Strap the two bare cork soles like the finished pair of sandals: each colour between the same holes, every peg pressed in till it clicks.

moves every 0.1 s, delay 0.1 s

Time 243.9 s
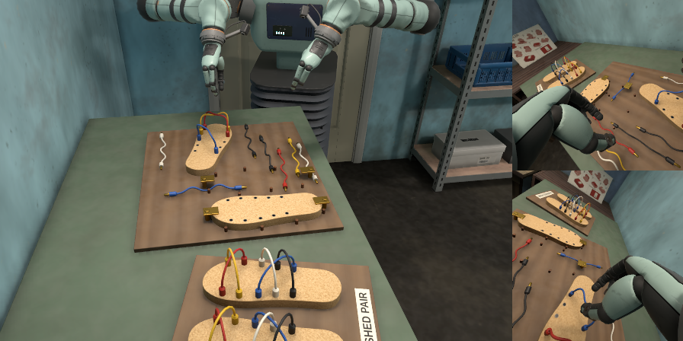C534 R472613512514599494463499407012t512522604i513557605m505536563e421578589 L522603498463590522531489595015t512480605i513442605m505463563e610576548

R469498510504516509500
R470499510505516508500
R471501509506516508500
R471504509506515508500
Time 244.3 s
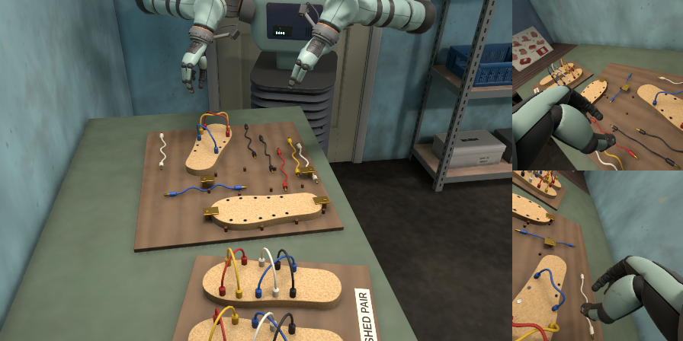C534 R456614517499600499439499421012t512522604i513557605m505536563e420572592 L521602498464590523533489594015t512480605i513442605m505463563e608576548

R475510508506515507500
R479517506506516507500
R481523505507516507500
R483527505507516506500
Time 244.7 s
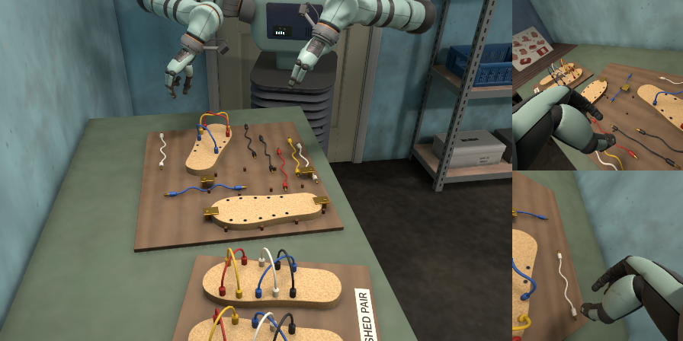C534 R445622520490599511422499438012t512522604i513557605m505536563e422572590 L521602498464590523533489594015t512480605i513442605m505463563e608576548

R484528505507516506500
R483527505508516505500
R483527505508515504500
R483527505508515504500
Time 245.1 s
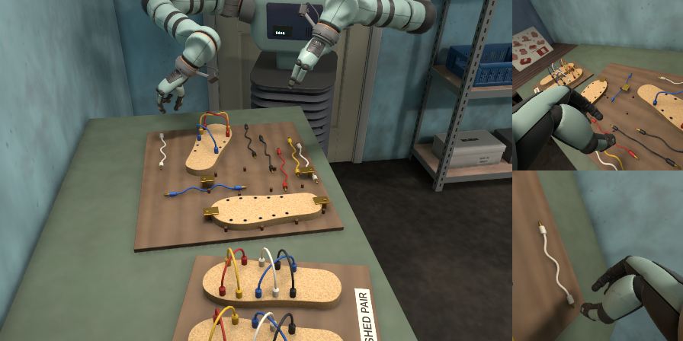C534 R437635522487596526409499459012t512522604i513557605m505536563e427576584 L521602497464590523533489594015t512480605i513442605m505463563e608576548

R484526505508515504500
R485524505507514503500
R489517504505510502500
R493510503503506501500
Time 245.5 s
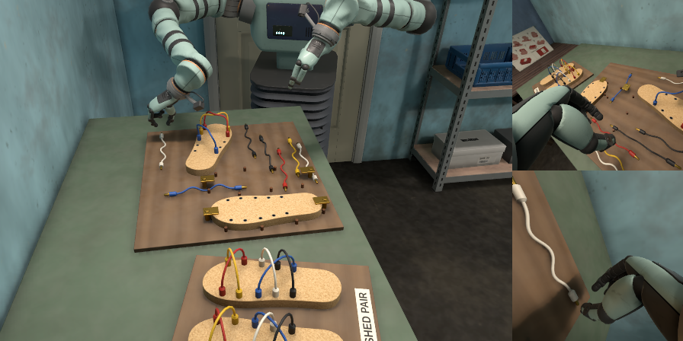C534 R431646524490592538402498478012t512522604i513557605m505536563e432582580 L521602497464590523533489594015t512480605i513442605m505463563e608576548

R497504503
R500499502500501500500
hold
hold
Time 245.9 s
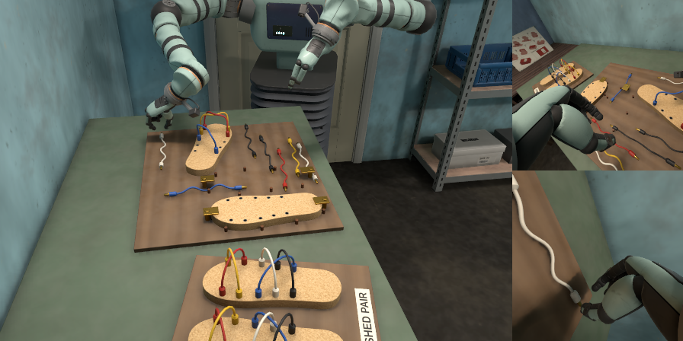C534 R430647524491591540402498481012t512522604i513557605m505536563e433583579 L521602497464590523533489594015t512480605i513442605m505463563e608576548

hold
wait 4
R500502501
R500506501
R501510501
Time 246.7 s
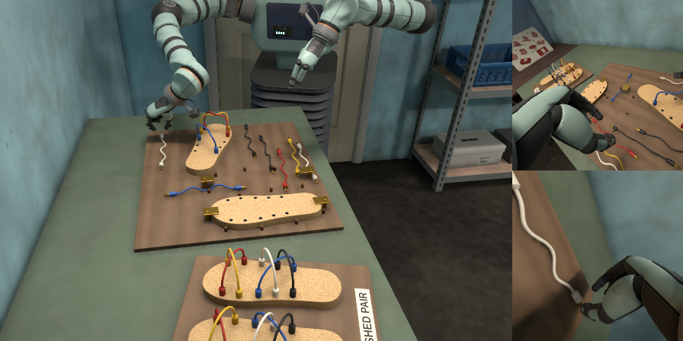C534 R430649524491591540402498481012t512522604i513557605m505536563e433584579 L521602497464590523533489594015t512480605i513442605m505463563e608576548

R501513501
R500511501
R500506501
R501502501
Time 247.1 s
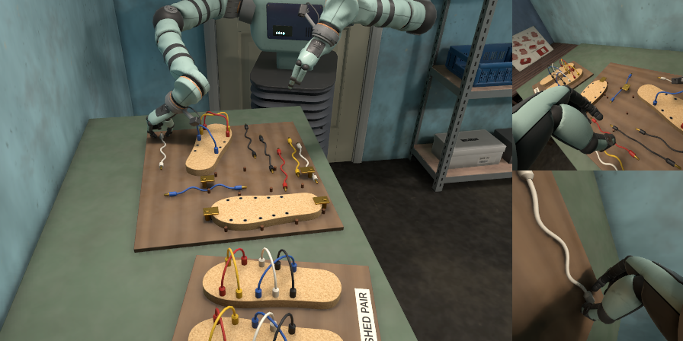C534 R430653523491591540402498481012t512522604i513557605m505536563e434587578 L521602497464590523533489594015t512480605i513442605m505463563e608576548

R501501502500499500500
hold
Rt501501501i500497500
Rt501503501i500495500
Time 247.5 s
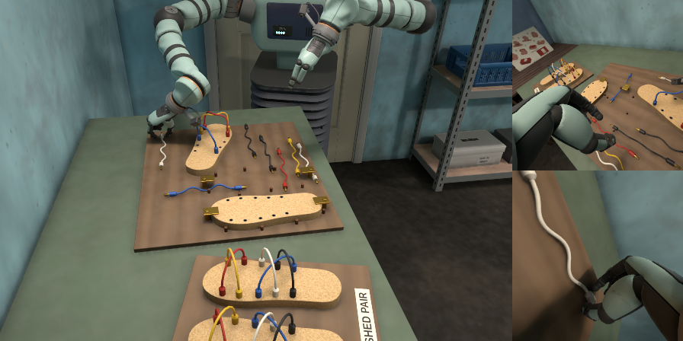C534 R430654523490591539402498480011t512523604i513558605m505536563e434588578 L522602498464590523533489594015t512480605i513442605m505463563e608576548

Ri500494500
Rt501505500i501494500
Rt501506500i501494500
Rt501507500i501493500 L499498501
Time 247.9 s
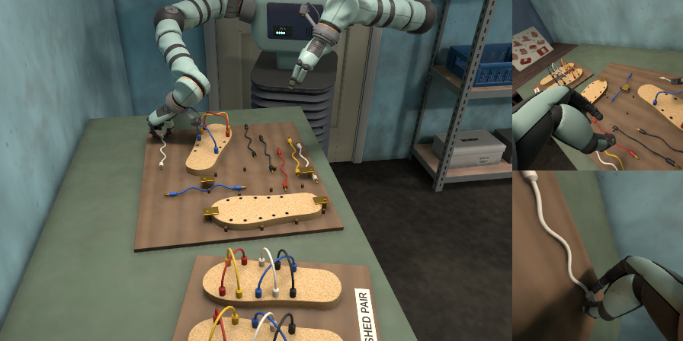C534 R430653523490591539402498480007t512525605i513553606m505536563e434588578 L522602498464590523533489594015t512480605i513442605m505463563e608576548

Rt501507499i501492499
Rt501507499i501491499
Rt501503499i501493498
Rt501507498i501490497m500500498
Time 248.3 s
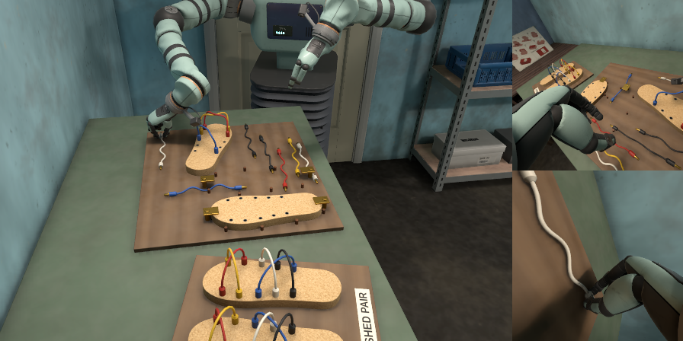C534 R430653523490591539402498480001t512530605i513550607m505536563e434588578 L521602497464590523533489594015t512480605i513442605m505463563e607576548

Rt501508497i502489496m501500497
Rt501509497i502488496
Rt501508498m500500497
Rm500500497
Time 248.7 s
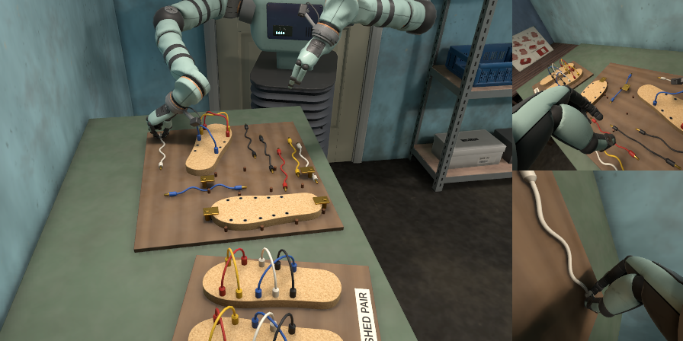C534 R430653523490591539402498480000t512531604i513550607m506536560e434588578 L521602497464590523533489594015t512480605i513442605m505463563e607576548

hold
Rm500500497
hold
R499502505503501500500
R496502509506501500500m500501498
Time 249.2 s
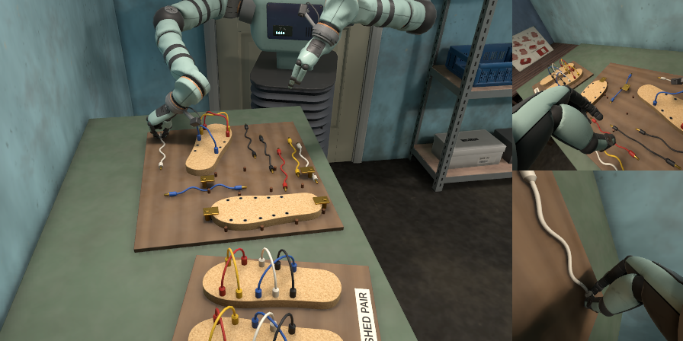C534 R430653523490591540402498480000t512531605i513550606m505537556e435588578 L521602497464590523533489594015t512480605i513442605m505463563e608576548

R493502514511502501500
R489503518515502502500
R488503519514502501500
R489503519512502501500
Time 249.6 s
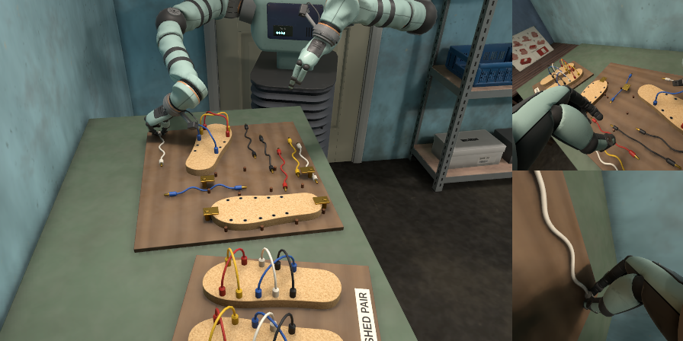C534 R426654529489583555402499482001t512529605i513547606m505538554e436589577 L522602497464590523533489594015t512480605i513442605m505463563e608576548

R491503517508501501500i501493498
R493504514t501508498i501495499
R495504511t500503499i500499499
R496501507t501500500i500500499
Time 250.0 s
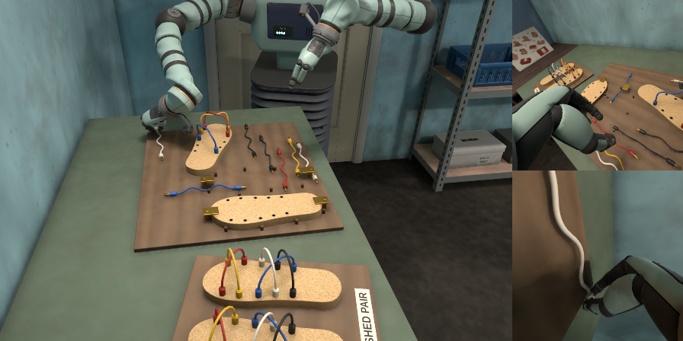C534 R423655535489577562401500483002t511528605i513548606m505538554e434589579 L522602497464590523533489594015t512480605i513442605m505463563e608576548

Rt501499500i500501500
Rt501498500i500501500
Rt500497500i500502500
R501498502t500495499i499505499m500500501
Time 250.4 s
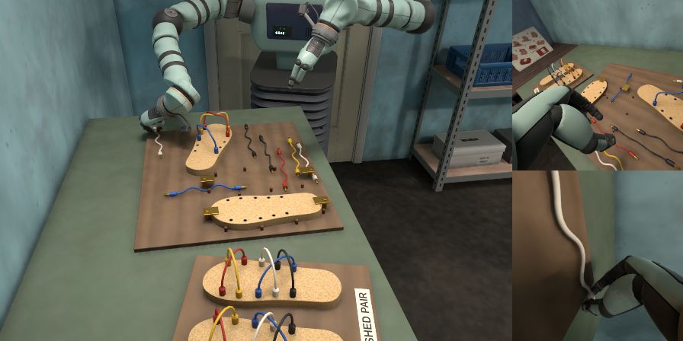C534 R422655536489577563401500483005t512526605i513549606m505538554e433589579 L521602497464590523533489594015t512480605i513442605m505463563e608576548

Rt500497499m500501503
Rt501499499m500499506
Rt501501500i500502500
Rm500500502
